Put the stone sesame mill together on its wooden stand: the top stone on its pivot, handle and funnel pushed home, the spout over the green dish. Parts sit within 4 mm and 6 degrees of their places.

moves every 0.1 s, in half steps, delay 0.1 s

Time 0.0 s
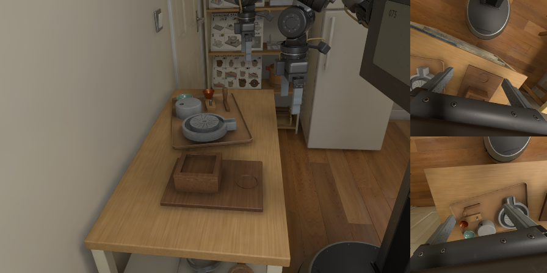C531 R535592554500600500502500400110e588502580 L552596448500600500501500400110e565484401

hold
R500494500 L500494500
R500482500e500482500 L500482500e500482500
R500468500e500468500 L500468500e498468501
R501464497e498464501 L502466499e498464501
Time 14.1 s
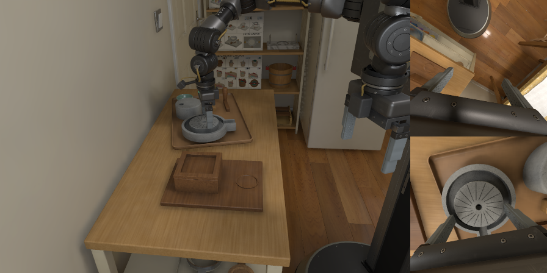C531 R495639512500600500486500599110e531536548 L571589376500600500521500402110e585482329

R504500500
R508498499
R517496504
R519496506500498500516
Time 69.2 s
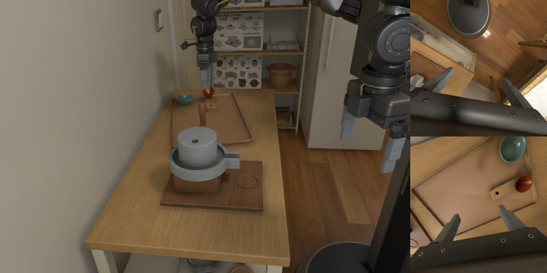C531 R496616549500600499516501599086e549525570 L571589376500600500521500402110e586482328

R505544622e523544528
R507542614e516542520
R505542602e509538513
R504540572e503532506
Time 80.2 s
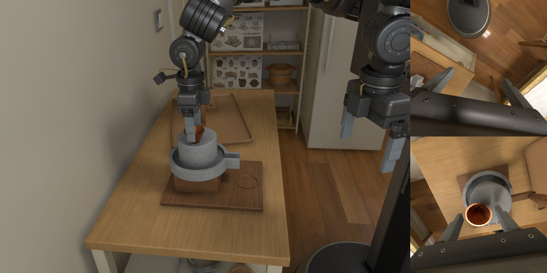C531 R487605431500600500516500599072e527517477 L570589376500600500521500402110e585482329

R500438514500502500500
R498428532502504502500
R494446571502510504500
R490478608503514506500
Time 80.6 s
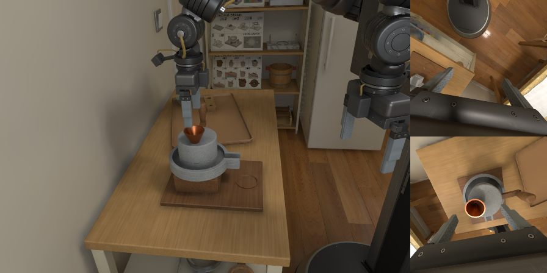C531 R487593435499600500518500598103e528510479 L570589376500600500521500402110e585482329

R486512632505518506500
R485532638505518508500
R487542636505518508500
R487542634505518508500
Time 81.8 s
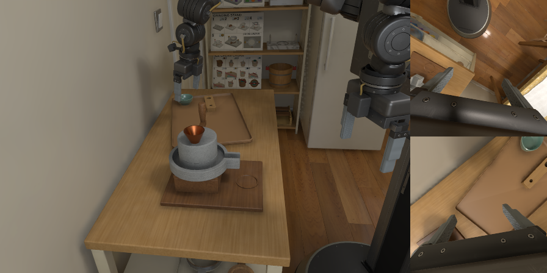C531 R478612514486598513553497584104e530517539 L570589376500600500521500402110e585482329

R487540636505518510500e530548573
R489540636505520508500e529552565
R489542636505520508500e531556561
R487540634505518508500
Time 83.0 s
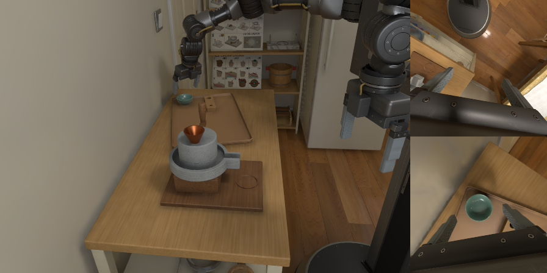C531 R471636583479594526578500563104e541543563 L570589376500600500521500402110e585482329

hold
hold
hold
R491522509500500500488
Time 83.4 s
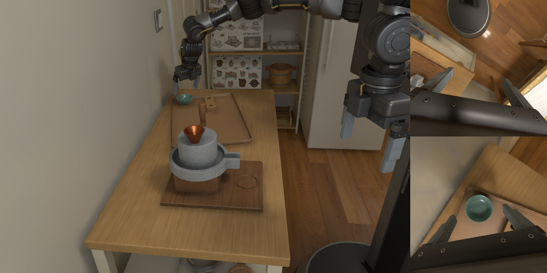C531 R471636583479594527578500563104e541544563 L571589376500600500521500402110e585482329

R486544516
R487554511
R494548505
R500534500500500502500
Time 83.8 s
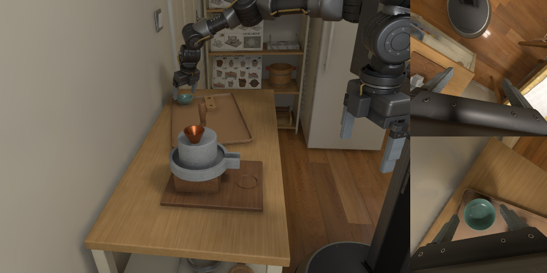C531 R469644585479594527578499563092e538550559 L570589376500600500521500402110e585482329

R502522500
hold
R500504500
hold
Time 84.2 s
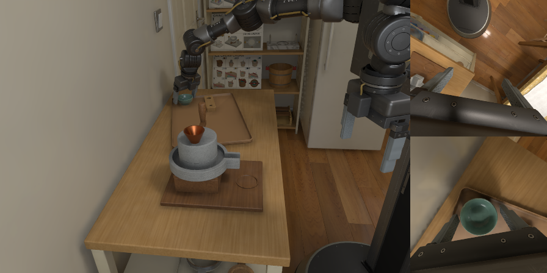C531 R469648585478594527578500563092e538553558 L571589376500600500521500402110e585482329

R500500500500500500468
hold
hold
hold
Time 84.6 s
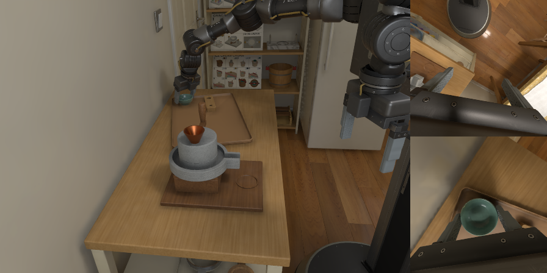C531 R469648585478594527578500563075e538553558 L570589376500600500521500402110e585482329

hold
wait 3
R500484500
R503472494
R516468464500496500500
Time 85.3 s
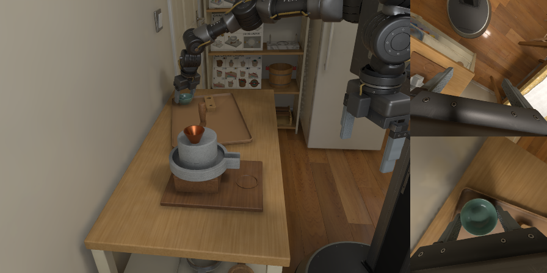C531 R469647585478594527578500563074e538553558 L570589376500600500521500402110e585482329

R532474428500492500500
R547484398500488500500e526460535
R555492381500486498500
R560498371500484498500
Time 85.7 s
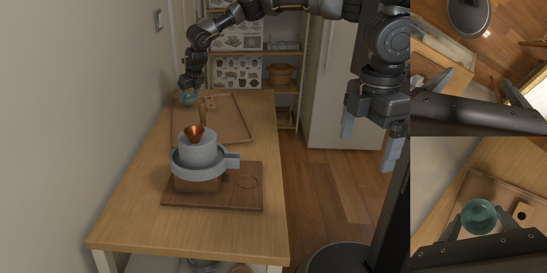C531 R476642570476594526574500567074e542546565 L571589376500600500521500402110e585482329

R560498369500484498500
R560498371500484498500
R560498369498484498500
R558500371498486500500e470498461
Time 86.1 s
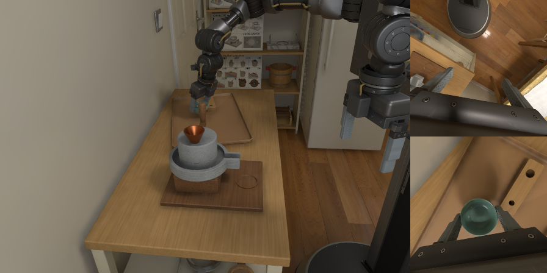C531 R488642545474594523566500575074e543543565 L570589376500600500521500402110e585482329

R560500369500486500500e458498446
R560500369500484498500e452500433
R560500369500484498500e449506423
R560498369500484498500e447506405
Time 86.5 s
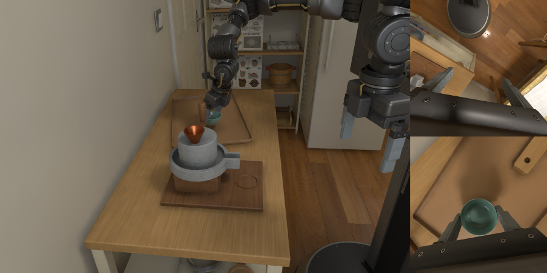C531 R500642519472594520558500582074e536543556 L570589376500600500521500402110e585482329

R560498369500484500500e443492384
R560498371500484500500e447486367
R560498371500484498500e452478354
R560498369500486498500e460482341
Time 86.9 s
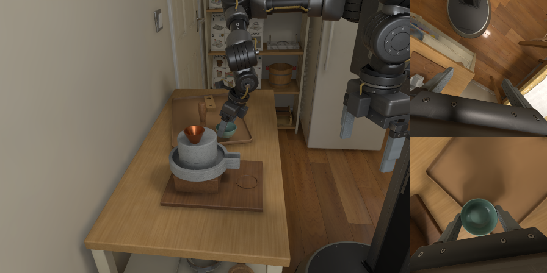C531 R512641493469594517549501587074e525542534 L570589376500600500521500402110e585482329

R558498373500486500500e474482334
R555496379500486500500e490478340
R550498388500486500500e502486357
R540502405500490498500
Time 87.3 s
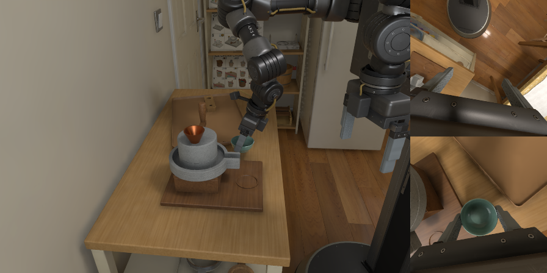C531 R523641468468594514540500592074e520538502 L570589376500600500521500402110e585482329

R527502419500492500500e514496406
R512506440e514488426
R501506456500498500500e512490446
R497504474
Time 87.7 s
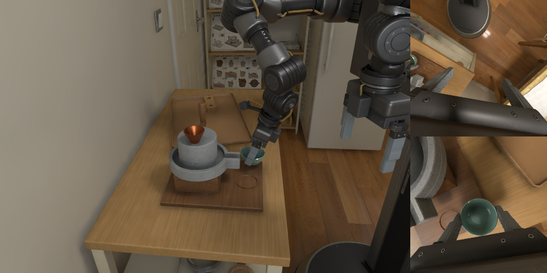C531 R528642454467594513535500593074e522537482 L570589376500600500521500402110e585482329

hold
hold
hold
hold
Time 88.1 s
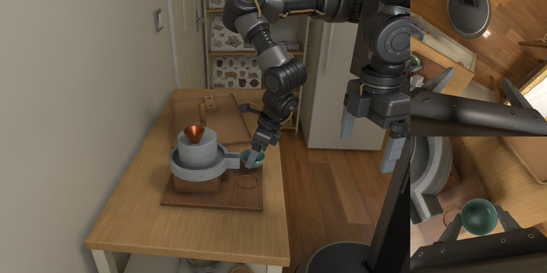C531 R528642451468594512535500594074e523537479 L570589376500600500521500402110e585482329

R494500485
R489500469
R485500453
R482498450
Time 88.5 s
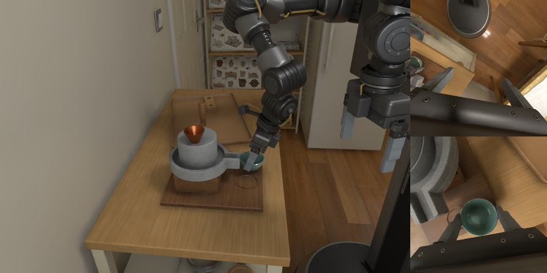C531 R526642447468594512535500594074e523537477 L570589376500600500521500402110e585482329

R482498448
R482500450
R485504457
R489508469
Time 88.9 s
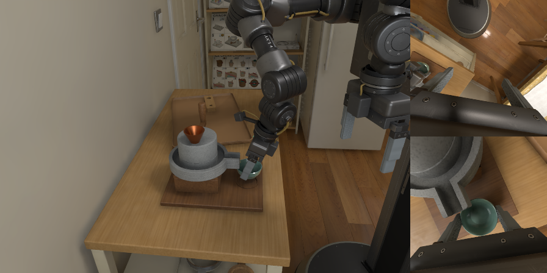C531 R523642437468594512535500594074e525538471 L570589376500600500521500402110e585482329

R494512483
R497512494
R500512500
R500510502
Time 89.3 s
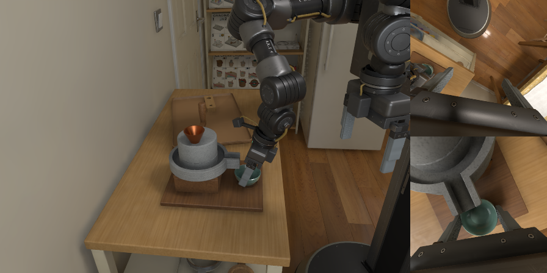C531 R522644434468594512535500594074e527540468 L570589376500600500521500402110e585482329

R500508500
R500502500
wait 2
R500502500500500500518
hold
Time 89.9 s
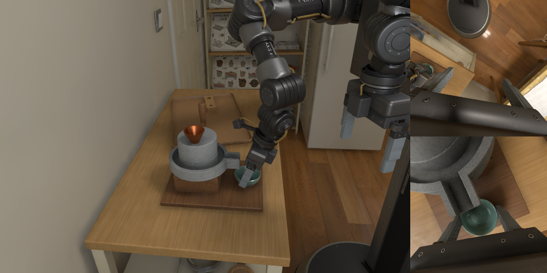C531 R522646434468594512535500594074e527541468 L571589376500600500521500402110e585482329

hold
hold
hold
hold
R508480497
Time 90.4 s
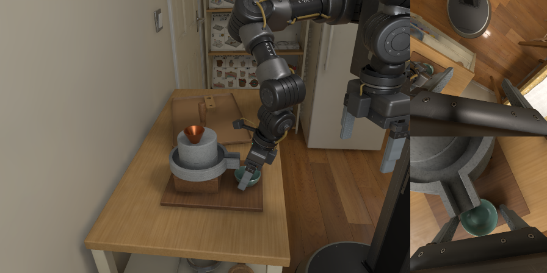C531 R521646434468594512535500594092e527542468 L570589376500600500521500402110e585482329

R513458494
R521434490500500498500e504444496
R525424485500500496500e507432493
R519414474497500490500e508430499
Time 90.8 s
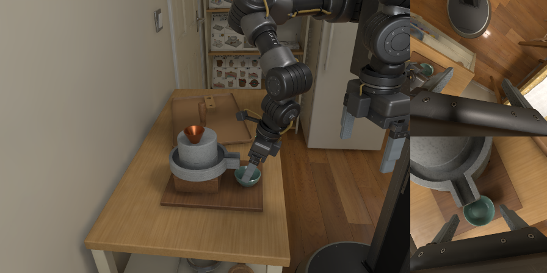C531 R524637432468594512535500594092e527536467 L570589376500600500521500402110e585482329

R512416462494500485500e509426507
R505412453492500479500e511416513
R500412446491500473500e510428517
R497414440489500471500e508448515
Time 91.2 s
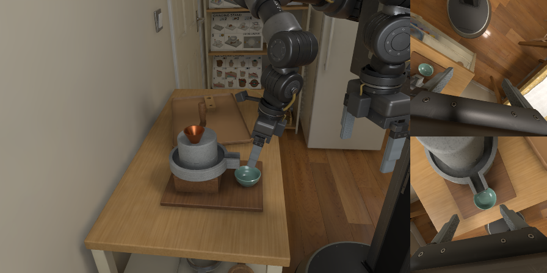C531 R527620425479597508535500594092e529521468 L570589376500600500521500402110e585482329

R495416438489500469500
R495432450489500475500
R496452464492500483500
R498476482497500490500
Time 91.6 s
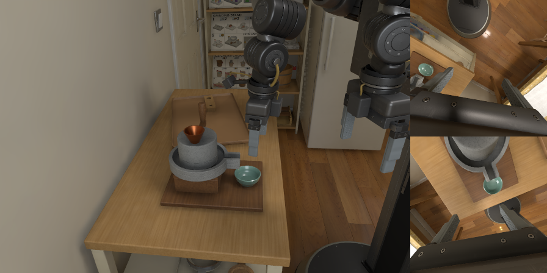C531 R526605414497600501535500594092e530512470 L570589376500600500521500402110e585482329

hold
hold
hold
hold
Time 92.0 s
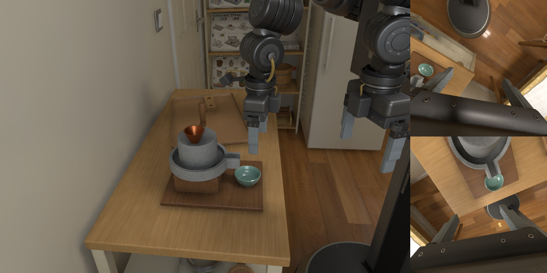C531 R526603412500600500535500594092e531511470 L571589376500600500521500402110e585482329

hold
hold
R500500502
hold
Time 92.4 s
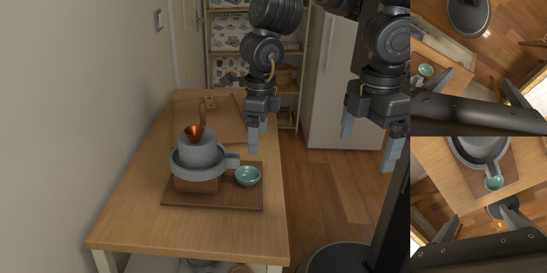C531 R526603412500600500535500594092e531511470 L570589376500600500521500402110e585482329

hold
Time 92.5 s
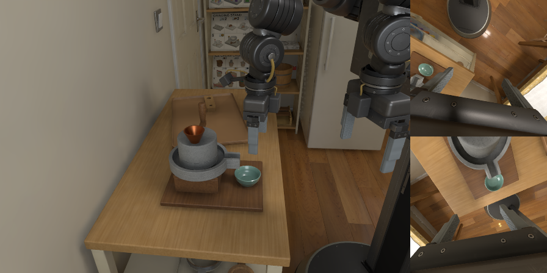C531 R526603413500600500535500594092e531511470 L570589376500600500521500402110e585482329

hold
hold
hold
hold
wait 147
done
